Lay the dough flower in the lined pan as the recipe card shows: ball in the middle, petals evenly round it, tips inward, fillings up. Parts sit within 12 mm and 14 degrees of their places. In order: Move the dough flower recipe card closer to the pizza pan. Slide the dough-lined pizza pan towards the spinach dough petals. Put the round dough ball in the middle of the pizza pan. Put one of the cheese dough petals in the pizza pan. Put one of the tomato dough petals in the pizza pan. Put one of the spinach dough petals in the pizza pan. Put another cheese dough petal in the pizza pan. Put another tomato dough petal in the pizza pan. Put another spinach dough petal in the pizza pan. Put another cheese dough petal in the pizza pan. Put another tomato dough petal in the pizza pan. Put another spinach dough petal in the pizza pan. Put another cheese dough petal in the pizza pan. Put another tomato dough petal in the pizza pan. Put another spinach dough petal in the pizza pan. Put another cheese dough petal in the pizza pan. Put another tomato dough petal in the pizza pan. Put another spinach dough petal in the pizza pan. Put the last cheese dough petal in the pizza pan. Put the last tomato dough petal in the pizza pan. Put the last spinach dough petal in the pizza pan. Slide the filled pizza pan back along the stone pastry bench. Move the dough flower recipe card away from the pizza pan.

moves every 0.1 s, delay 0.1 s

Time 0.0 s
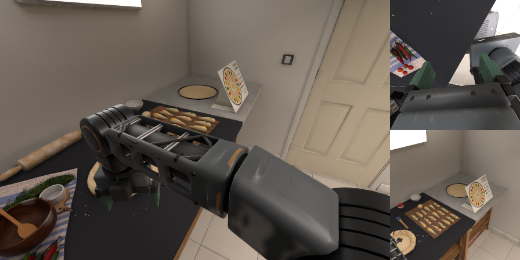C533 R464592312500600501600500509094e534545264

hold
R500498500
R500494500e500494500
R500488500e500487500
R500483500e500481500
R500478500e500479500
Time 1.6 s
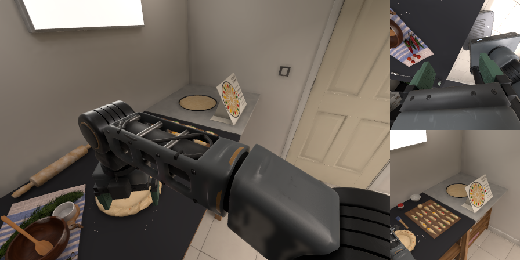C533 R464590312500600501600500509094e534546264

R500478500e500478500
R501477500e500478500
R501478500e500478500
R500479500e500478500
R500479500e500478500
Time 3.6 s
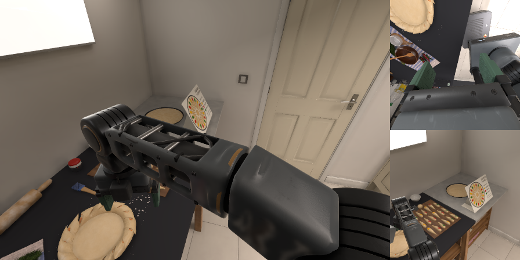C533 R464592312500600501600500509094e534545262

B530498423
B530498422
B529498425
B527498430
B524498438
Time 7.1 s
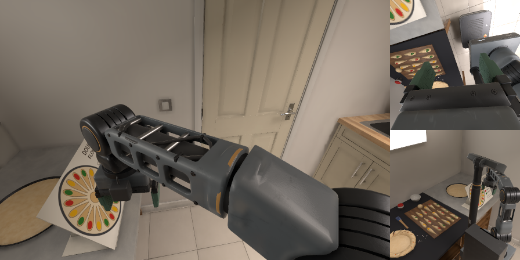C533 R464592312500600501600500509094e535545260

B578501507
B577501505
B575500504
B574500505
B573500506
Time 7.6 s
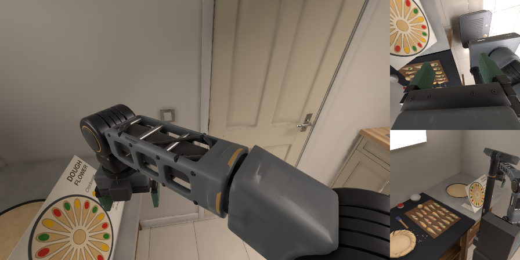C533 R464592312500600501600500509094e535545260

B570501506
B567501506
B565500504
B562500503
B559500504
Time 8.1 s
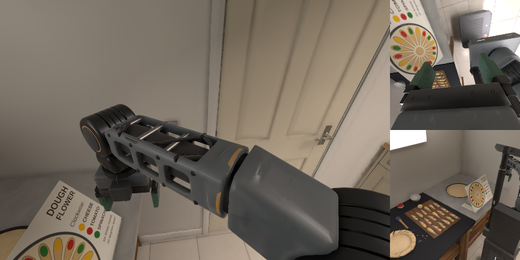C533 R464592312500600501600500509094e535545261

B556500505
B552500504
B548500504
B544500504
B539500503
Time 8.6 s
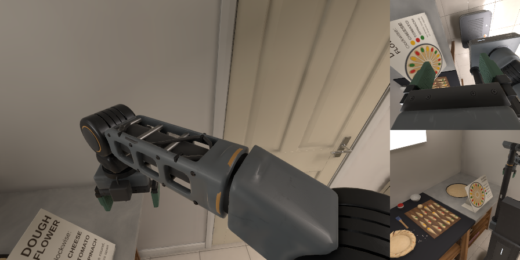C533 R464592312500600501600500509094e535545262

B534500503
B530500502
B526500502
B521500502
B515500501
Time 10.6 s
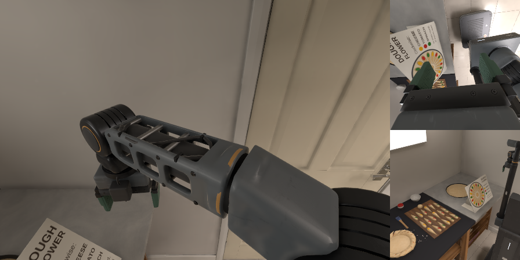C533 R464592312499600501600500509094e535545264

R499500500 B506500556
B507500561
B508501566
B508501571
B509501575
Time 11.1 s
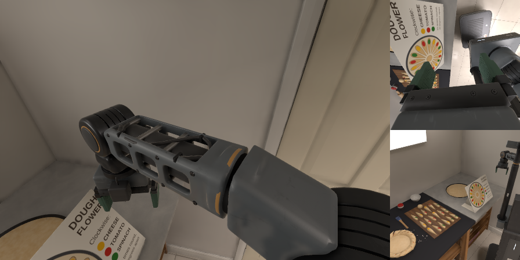C533 R464592312500600501600500509094e535545264

B509501578
R500500500 B510501582
B510501584
B510501586
B510501588
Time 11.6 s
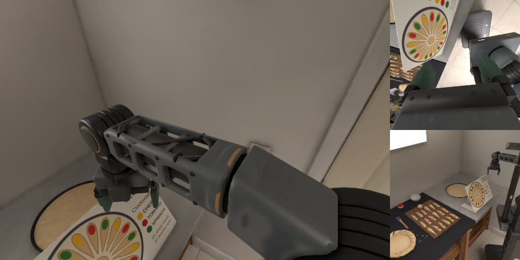C533 R464592312500600501600500509094e535545264

B510501588
B510501588
B510501587
B510501587
B510501585
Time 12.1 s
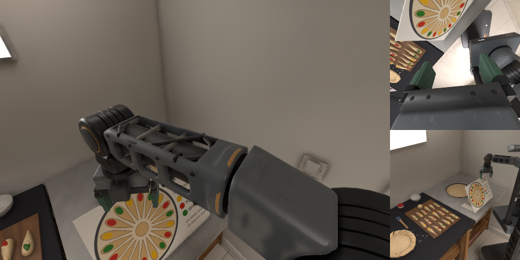C533 R464592312500600501600500509094e535545264

B509501583
B509501580
B509501577
B509501574
B508501569
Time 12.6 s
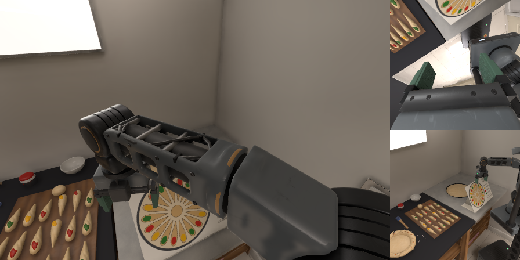C533 R464592312500600501600500509094e535545264

B507501563
B507501559
B506501554
B505501548
R501500500 B505501542
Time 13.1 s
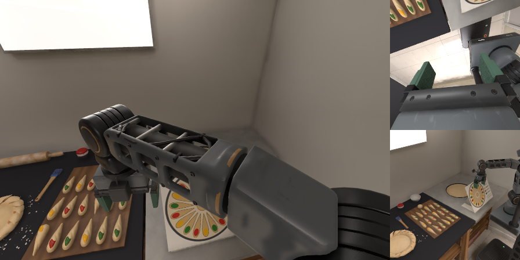C533 R464592312500600501600500509094e535545264

B504501535
B503501529
B502501522
B502501515
R501500501 B501501508
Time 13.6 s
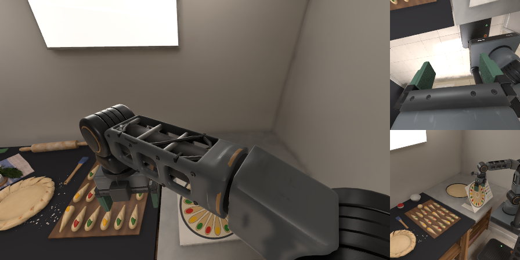C533 R464592312500600501600500509094e534545264

hold
hold
hold
hold
B501500500
B510500499
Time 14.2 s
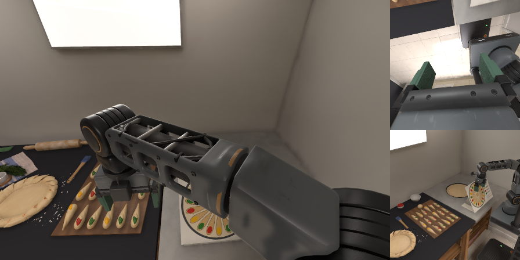C533 R464592312500600501600500509094e534545264

B523500498
B534500495
B534499491
B523499492
hold
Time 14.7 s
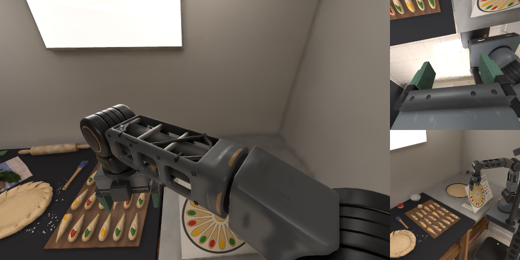C533 R464592312500600501600500509094e535545262

hold
hold
hold
hold
hold
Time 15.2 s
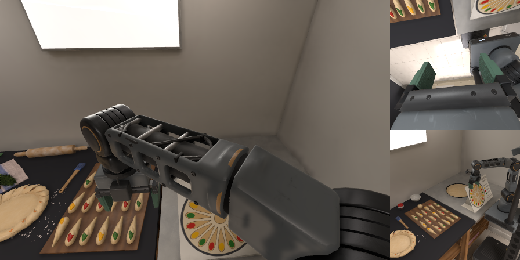C533 R464592312500600501600500509094e534545264

hold
hold
hold
R506501504500504499460 B500500500
R514503509500508497500
R526505517500515495500
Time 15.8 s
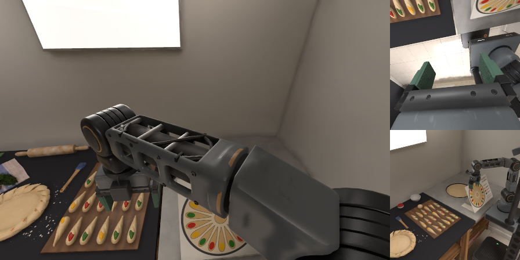C533 R465592313500600501600500507094e535545264

R536507524499521493510
R545509530498527491500
R550510533498531489500
R553511534497532489500
R552511533495532490500
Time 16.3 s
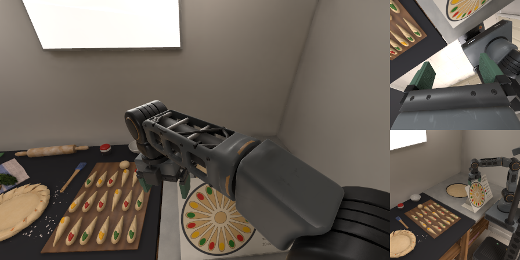C533 R484596326513599496594487467094e535545265

R552511533494532490500
R552511534493533491500
R551510534492532492500
R551510533491532493500
R549510532491531494500
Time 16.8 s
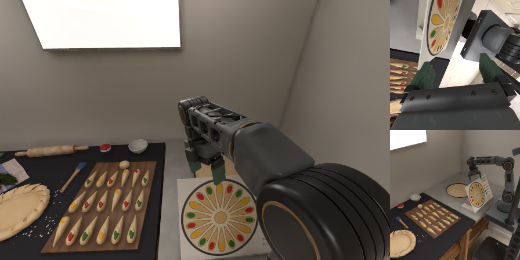C533 R511602343519595474557467425094e532547278

R546510531491529495500
R538508526492525497500
R529507521494520498460
R519504513496513499500
R511502507498507499500
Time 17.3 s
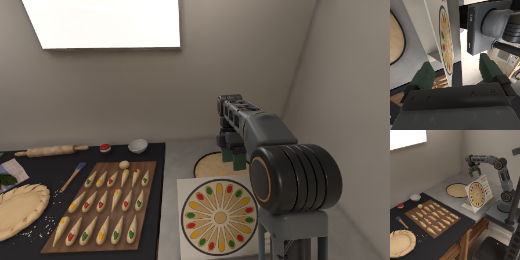C533 R533606358507588452514452413094e536554297

R504501503
hold
hold
hold
hold
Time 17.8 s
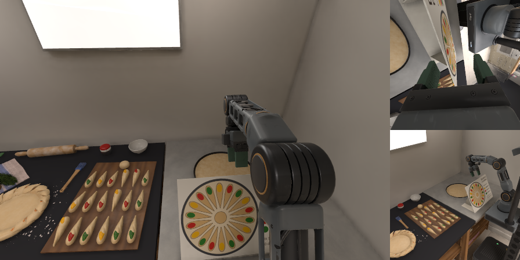C533 R536607360505587450508450414068e537555300

hold
hold
R500505501
R500512501499501501500
R500523500
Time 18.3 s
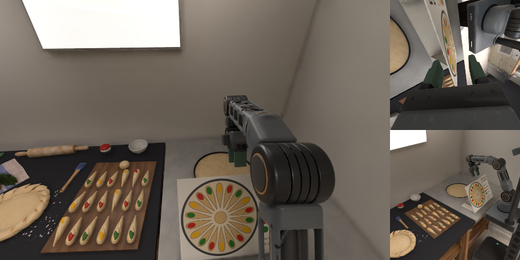C533 R536608360505587451508450414054e537556300

R501531498
R501532496
R500527496
R500519497
R500512498
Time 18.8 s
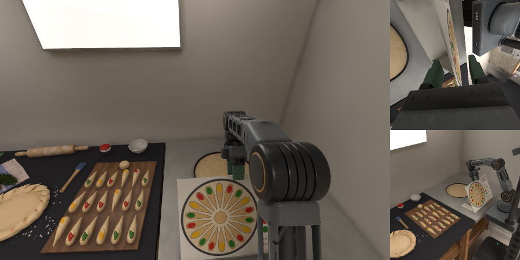C533 R536623359504586450508449414054e537557302

hold
hold
hold
R500500500500500500460
R500500500500500500460
R500500500500500500460
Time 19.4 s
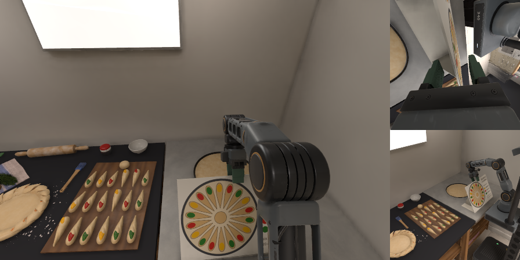C533 R536625358504586450508450414054e537557302

R500500500500500500460
R500500500500500500460
hold
hold
hold
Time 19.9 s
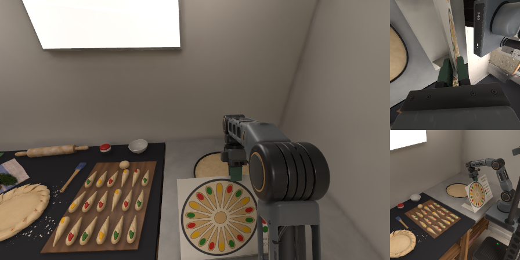C533 R536625358504586450508450414009e537557302

hold
hold
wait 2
R500495500
R501489500
R506482503500497499500
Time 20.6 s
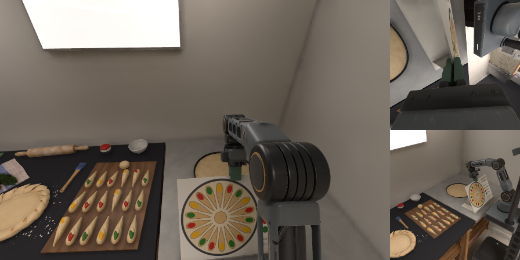C533 R536625358504587450508450414003e537557302

R513480506500493499500
R524486511500488500500
R533494515499483500500
R538498518499480500500
R539499518499480500500
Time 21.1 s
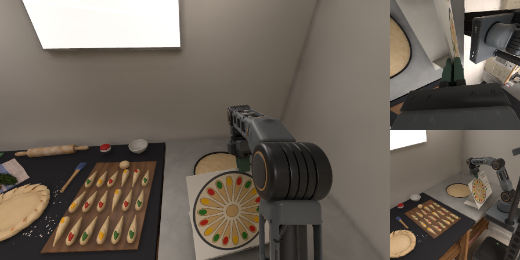C533 R545617363513587452522450416003e539557303

R540499516500480500500
R541500515500479500500
R541500515500479500500
R540500515499480500500
R541499515499480500500
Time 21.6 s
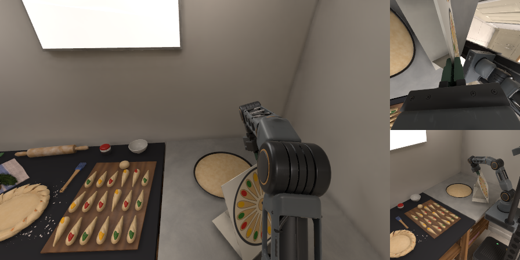C533 R566617371530587460552450431003e544561308

R542499514500480500500
R540499512500481500500
R538500511500482499500
R533503510500484499500
R526507508500487500500
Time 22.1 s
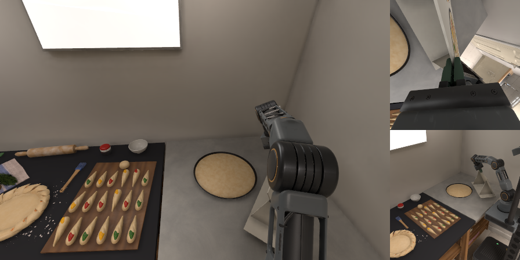C533 R587617378542587473573450453003e549563309

R516512504499492500500
R507515502
R501514500
R500510500500500499540
R500504499500500499540
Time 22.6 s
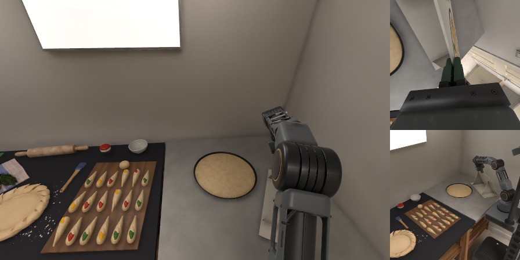C533 R595624381545587478579450463003e552564311

R500501500500500500540
R500500500500500500540
R500500500500500500537
hold
hold
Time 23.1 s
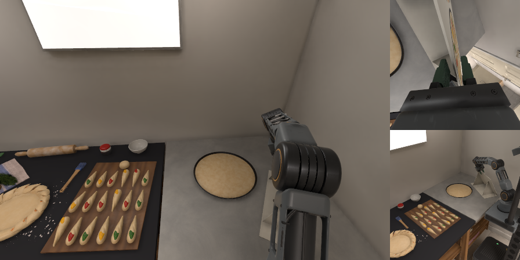C533 R595625381545586478578450463031e552564311

hold
hold
hold
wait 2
R499493500
R497483501
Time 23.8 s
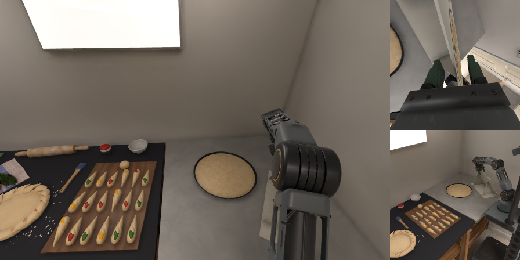C533 R595625381545586478578450463050e552564311

R495469502
R491462504500498501474
R476469505502489504500
R460486506503479507500
R449507506502472509500
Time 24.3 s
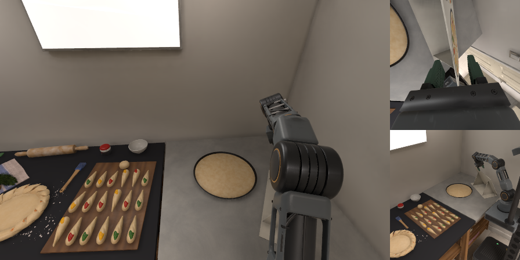C533 R587610382544588485584453471050e549562308

R446525506501469511500
R447536506501469512500
R448539505500470512500
R449542504498471511500
R451545504497472510500
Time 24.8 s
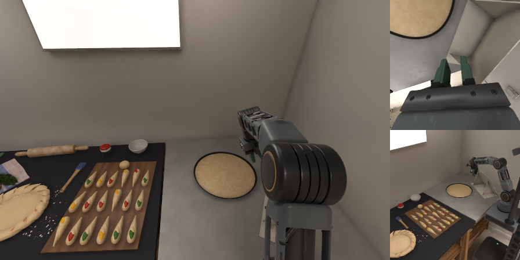C533 R560625385529596506593470521024e542556300

R454546504497473510500
R456547503496475509500
R457549503495475508500
R458550503495476508500
R461549502495478507500
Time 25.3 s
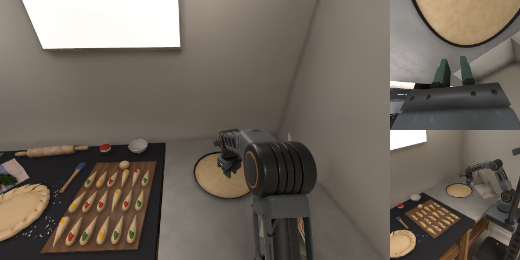C533 R536649387510599508576487564024e537560307

R465547501495480506500
R471541501495483505500
R478532501496486504500
R486521500498491502500
R492512500499495501500
